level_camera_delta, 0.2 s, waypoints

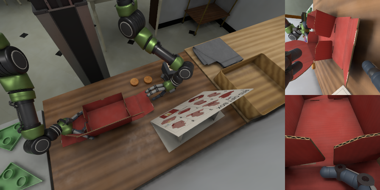R -278 721 193, 77 57 27, 37 -5 -93, 115, tips 0 -93 135, 12 88 141, -12 -12 127. L 74 658 343, -84 41 -35, 37 91 16, 99, tips 0 58 145, 12 -57 147, -12 -57 147. Base. Camera 736, 3 88 47, 100 -3 0

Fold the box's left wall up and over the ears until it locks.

R501504501500500500496t500502501i500495503m500500504 L500500500500500500501t500500501i500499500m500499500
